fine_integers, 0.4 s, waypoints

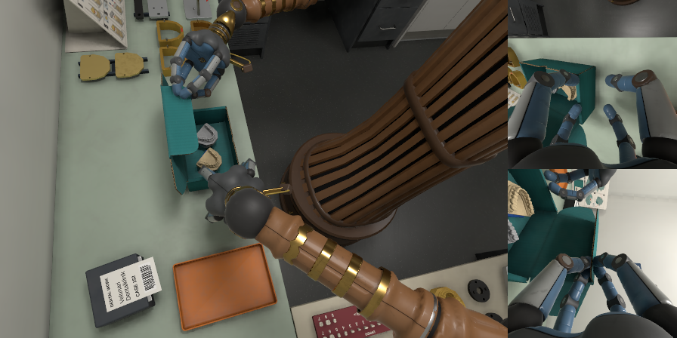R 752 -57 1040, 57 82 -7, 57 -33 75, 2, tips 0 -10 177, 12 1 177, 2 11 177, -10 -1 177. L 672 154 917, 1 -48 -88, -71 61 -34, 73, tips 0 47 179, 47 0 179, 0 -46 179, -47 0 179. Base. Camera 744 397 1624, -19 -37 -91, -97 20 12
75215,-5737,104031,-13813,-17672,-20842,166,0,-1045,17744,1212,75,17744,230,1081,17739,-966,-65,17745,67170,15351,91661,11173,-26515,6803,7337,0,4652,17893,4703,-13,17908,-13,-4646,17912,-4710,25,17879,0,0,0

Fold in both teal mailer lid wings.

75711,-5741,102612,-12702,-18396,-22345,0,0,1425,15952,-2299,-242,15032,-208,-2342,15124,2528,206,14942,67200,15318,91003,11219,-26596,6552,7531,0,4652,17898,4322,107,17861,-227,-4746,17978,-4724,16,17919,-3,12,-2
